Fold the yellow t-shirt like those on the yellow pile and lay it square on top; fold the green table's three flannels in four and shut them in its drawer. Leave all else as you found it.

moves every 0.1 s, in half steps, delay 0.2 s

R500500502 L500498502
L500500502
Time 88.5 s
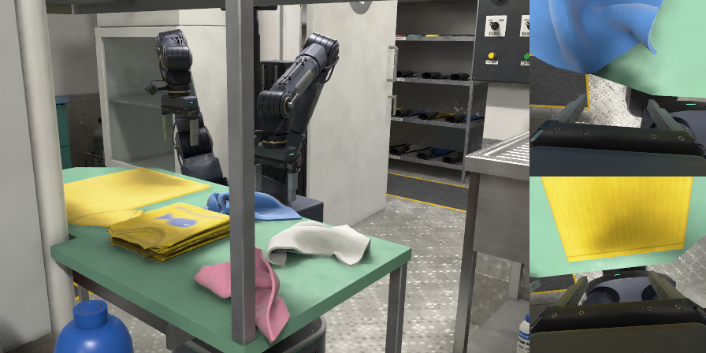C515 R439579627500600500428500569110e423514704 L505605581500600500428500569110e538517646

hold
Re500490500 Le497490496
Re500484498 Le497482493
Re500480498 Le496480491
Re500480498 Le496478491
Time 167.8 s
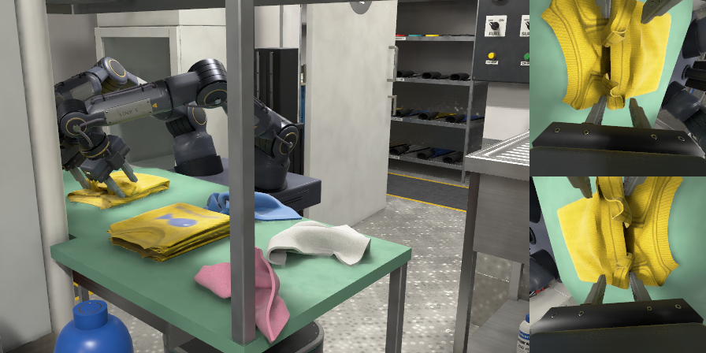C515 R387597589528587540449549429042e386534642 L414597570534582547547442567042e467532568

R501498502492500506500 L501500502492500506500
R503500501490500507507 L501500502488500507506
R501500502486500508500 L501500502485500511500
R501500502485500511511 L501500502483500512504
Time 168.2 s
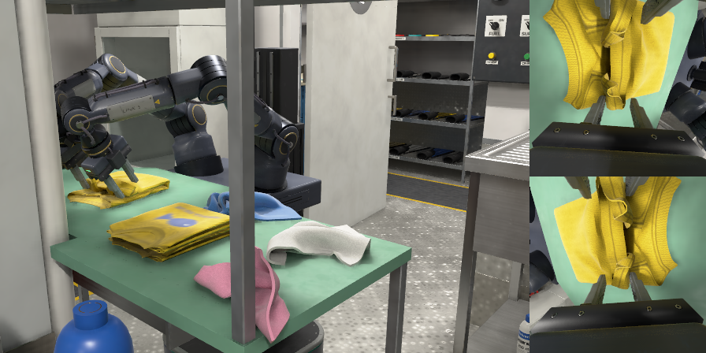C515 R387597589525590536448544427042e386532644 L414597570530585543549447569048e469530568

R501500502483500512500 L501500502482500514500
R501500502481500512504 L501502502480500515503
R501498502483500512500 L501500502480500515500
R501500502483500512500 L500500500480500513503
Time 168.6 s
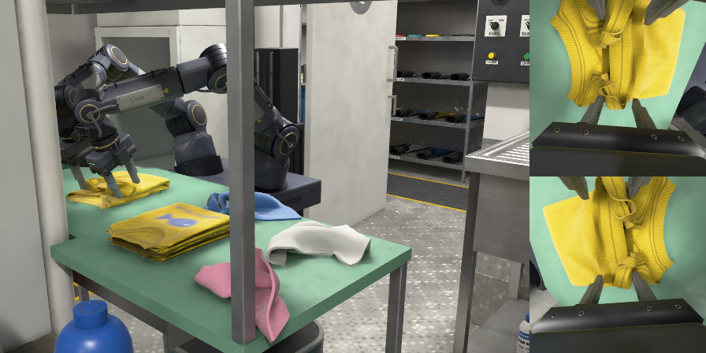C515 R387598589516596523445528422057e386523652 L414598570521593529554464576055e476522571

R501502502481500512500 L500500500480500513500
R499500503481500512500 L501500502480500515500
R501500502481500512500 L501500502480500515500
R501502502481500512500 L501502502480500513500
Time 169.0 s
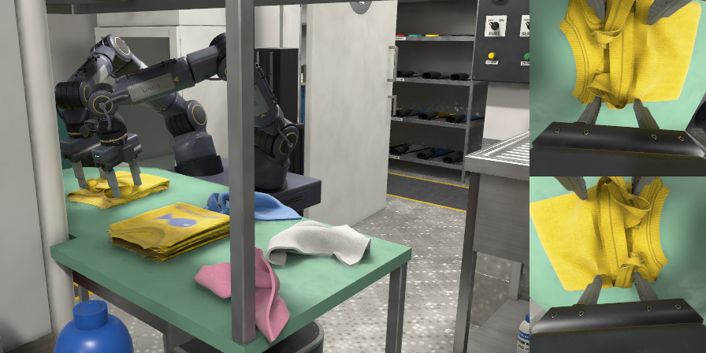C515 R387598589509599512443515419057e386519657 L414598570512598517557480580058e480517573

R502502504483500512500 L501502502480500513500
R501500502483500512503 L503502501480500513503
R499500498481500512500 L500502500480500515500
R495500493483500512500e501490517 L497500497482500514500
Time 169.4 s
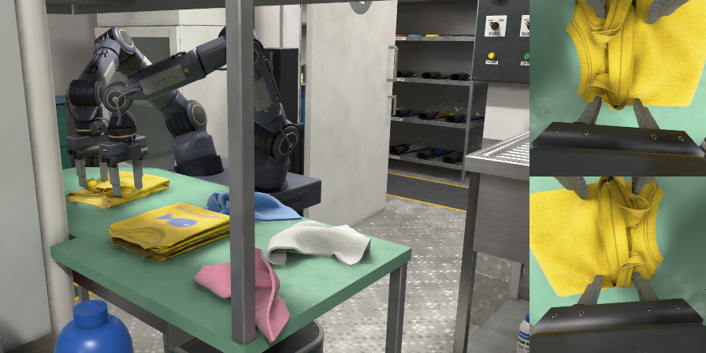C515 R387599589498600497442497418057e388512664 L414599570500600500558500581058e486510578

R488500483488500507500 L490500487487500510500
R483502475 L483502477492500506503
R479502472 L480502469496500502497
R479500472 L480500469498500501500
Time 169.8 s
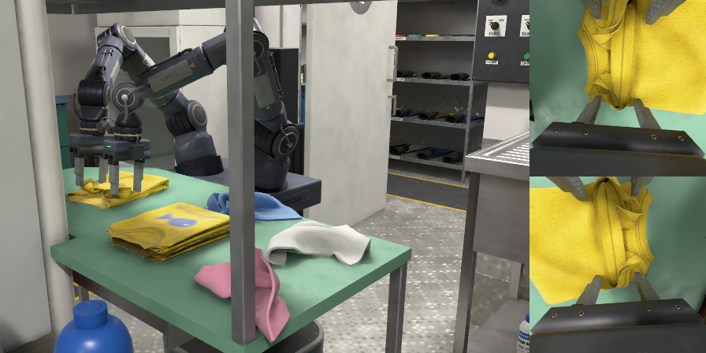C515 R385599586493599489443486419060e388512665 L412599567492599489558513581061e487508580

R483498477 L482498473
R488498483 L487498480500500500509e489516485
R494498492 L493498490
hold
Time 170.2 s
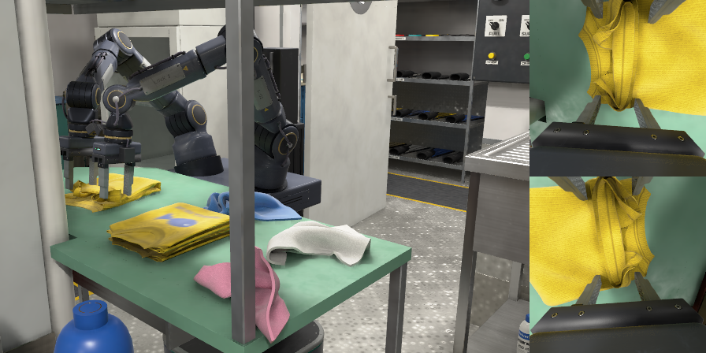C515 R381599580493599489443487419060e387515661 L408599561492599489558513581058e484511578

hold
hold
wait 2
R503500501504500498496 L503498503502500499495
R503500501507500497488 L503498503507500495490
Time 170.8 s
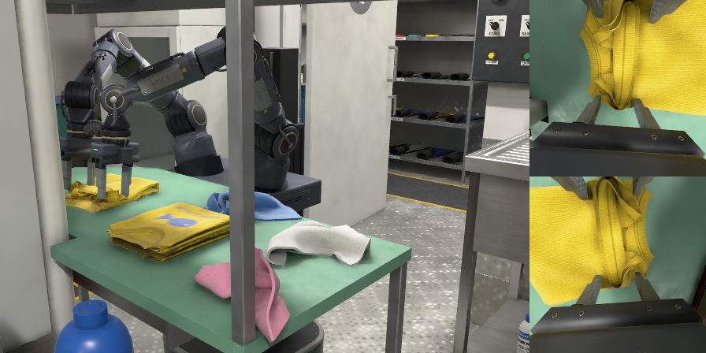C515 R380599580493599489443486419060e387515661 L408600560492599489558514581060e484512577

R504500500510500493500 L505500502511500491500
R504498500512500493476 L506500504513500490490
R503498501512500493500 L504498505510500493490
R503498501508500494500 L504498505507500495490
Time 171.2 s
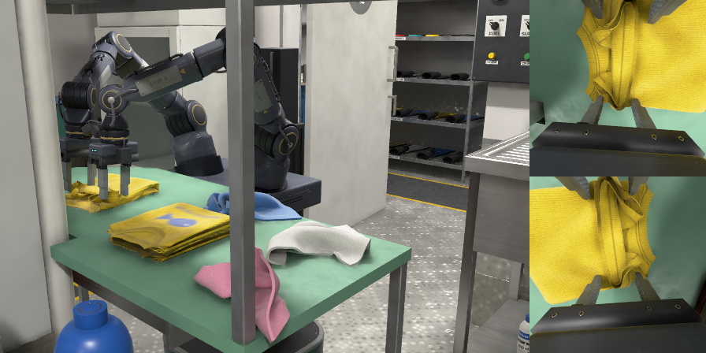C515 R381600580496600495442494419053e387518657 L408600560497600495558506581048e483514575

L503498503504500498495
L501498502502500499500
hold
R501498502500500500490 L501500502500500500490
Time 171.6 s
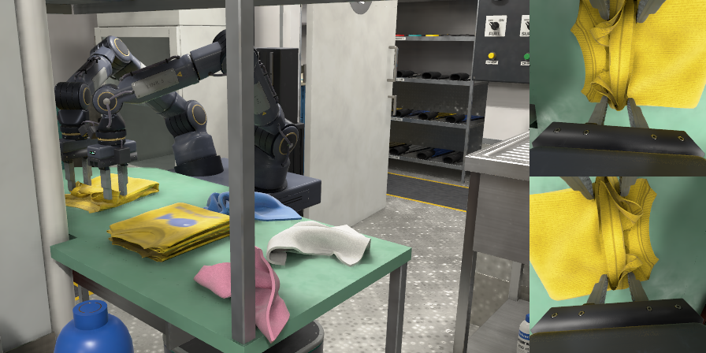C515 R381600580500600500442500418036e386520655 L409599561500600500558500581035e482515575

R501500502500500500490 L501500502500500500490
R501500502500500500490 L501500502500500500494
hold
L501498502
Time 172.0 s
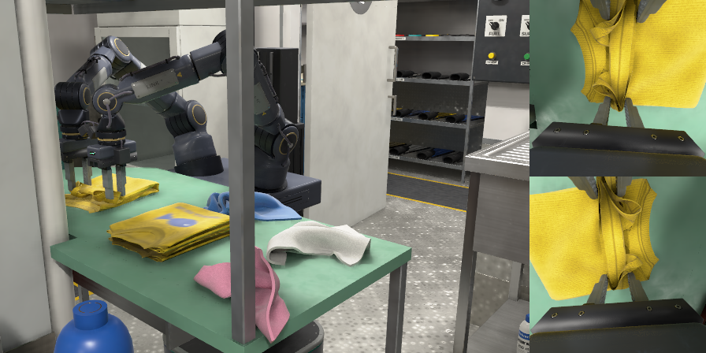C515 R381600580500600500442500418036e386520655 L409600561500600500558500581020e482515575

R501498502500502500492
hold
hold
R501498502500498500491 L501498502498500501491
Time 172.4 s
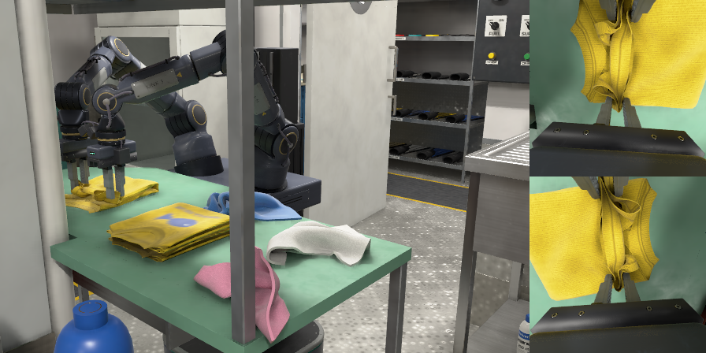C515 R381600580500600500442500419018e386520655 L409600561500600500558500581019e482515575

R501498502500498500491 L501500502500500500491
R501500502498500501503 L501500502500500500491
hold
hold
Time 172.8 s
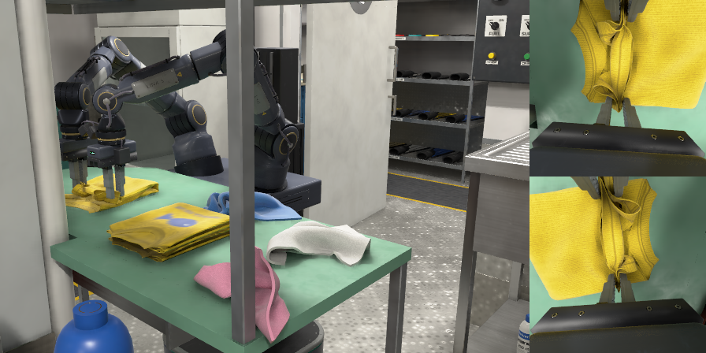C515 R381600580500600500442500418009e386520655 L409600561500600500558500581019e482515575

R501498502
hold
hold
hold
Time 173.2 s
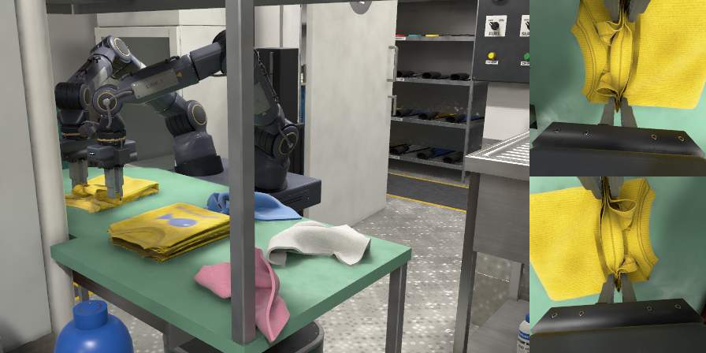C515 R381600579499600500442499419012e386520655 L409600561500600500558500581010e482515575

L501498502500500500503
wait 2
R501498502500500500494 L501498502500500500495
R501498502500500500494 L501498502500500500493
R501500502500500500494 L501500502500500500493
L501500502500500500493
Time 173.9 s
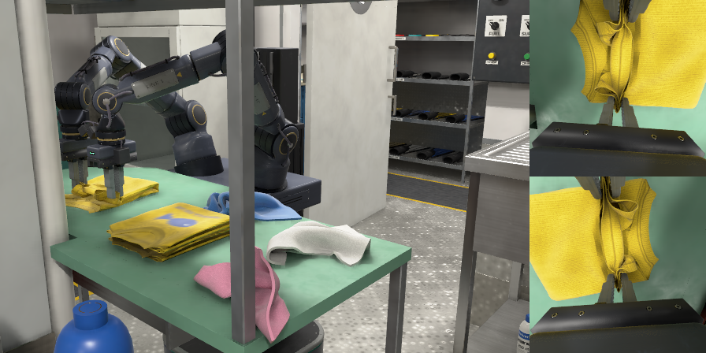C515 R381600580499600500442499419006e386520655 L409599561500600500558500581013e482515575

hold
R501498502
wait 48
R501492502502500499500 L500492500502500499500
R500484500504500498500 L500484500503500497500
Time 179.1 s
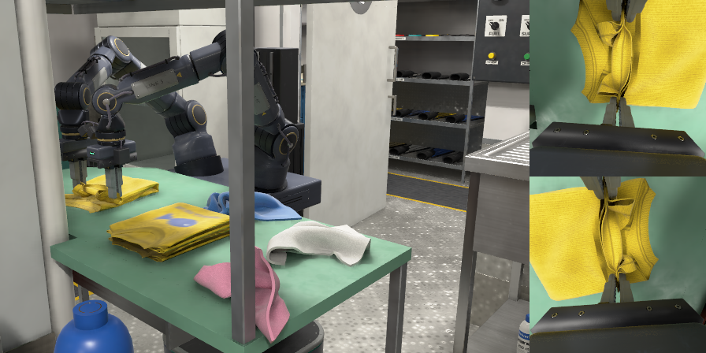C515 R381600579499600500442499419006e386520655 L409600561500600500558500581005e482515575

R499476498507500495500 L499476498507500495500
R497470499508500494500 L499470498508498494500
R497468499507500495500 L498468496508498494500
R497468499507500495500 L498466496508500494500
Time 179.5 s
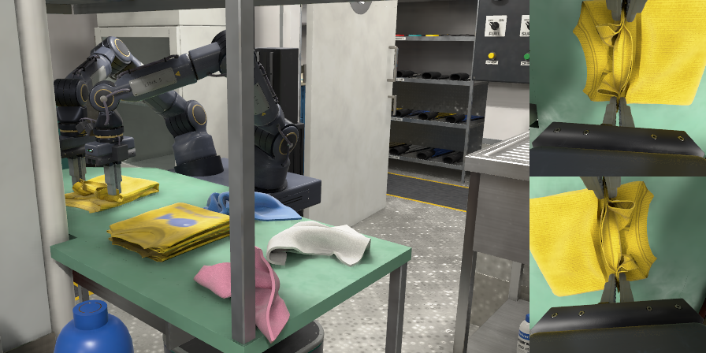C515 R381597579501600503442503419006e387520654 L408597561502600503558496581005e481516574

R497468499508500494500 L499466498509500492500
R497470499508500494500 L499470498509500492500
R497476499505500496500 L499476498507500495500
R500482500504500498500 L499482498506500498500
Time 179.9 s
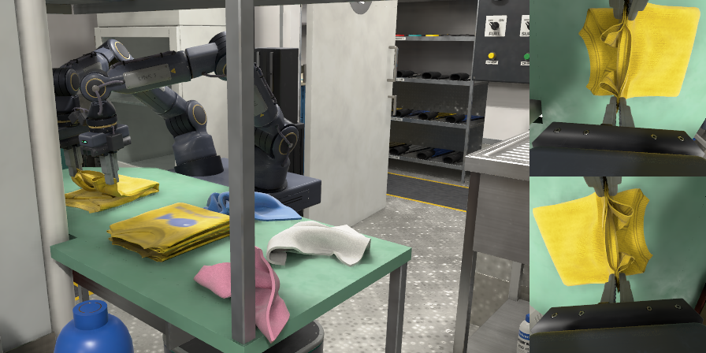C515 R380589578506599509442511419006e388523650 L408589559508599511557487581005e477518574

R501488502504500498500 L500490500
R501496502 L501496502
hold
hold
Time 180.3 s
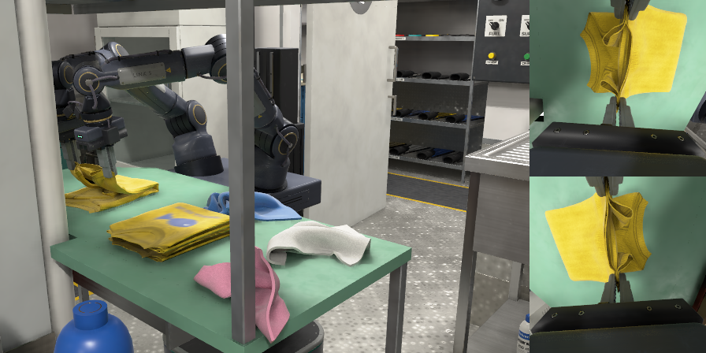C515 R379586578508599512443515419006e389524648 L408586559510598514557483580005e476518574

hold
hold
R497502499 L499502498501500497500
R497506497502500499500 L498508496503500497500
R493512494 L495512493505500496500
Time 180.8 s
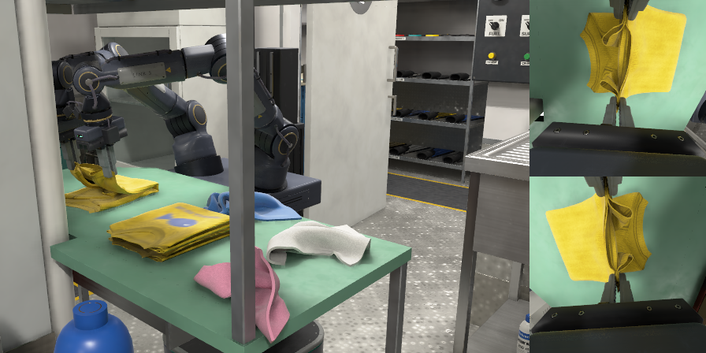C515 R379586578508599512443515419006e389524648 L407586559510599514557483580005e476518574

R492516492503500497500 L494516492505500496500
R490518491503500497500 L490516491507500495500
R492518491506500498500 L490518491507500495500
R492518491506500498500 L492518491507500495500
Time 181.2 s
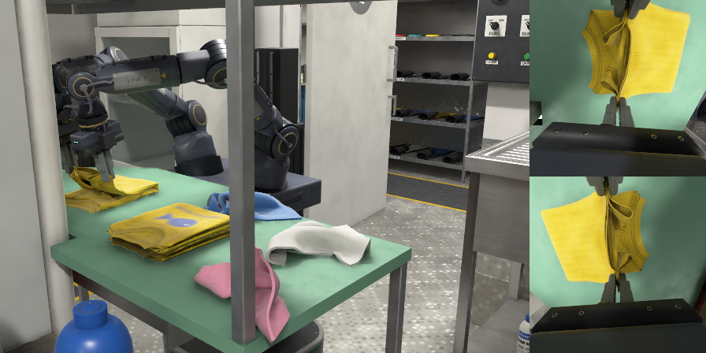C515 R378588576510599514443517420006e388527645 L406588557513598517556479580005e473522573

R492520491503500497500 L494520492507500495500
R493522494503500497500 L493522494507500497500
R494522496506500498500 L494522496506500498500
R497520497504500498500 L496522495505500496500
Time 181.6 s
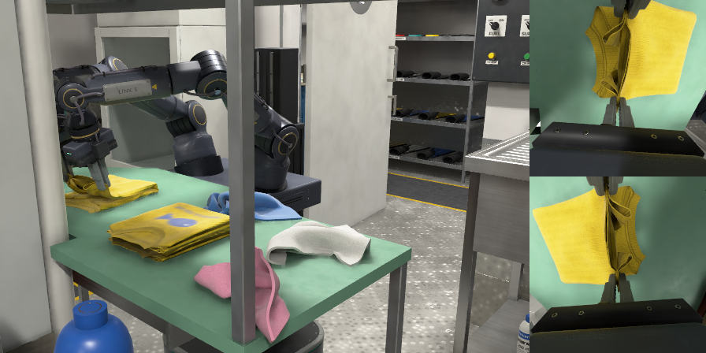C515 R376593574512598517443521420006e389534640 L404593555517596522555472579005e467528571

R497520497503500497500 L497520497505500496500
R496516500 L497516499
R497510499502500499500 L499510498502500499500
R500502500
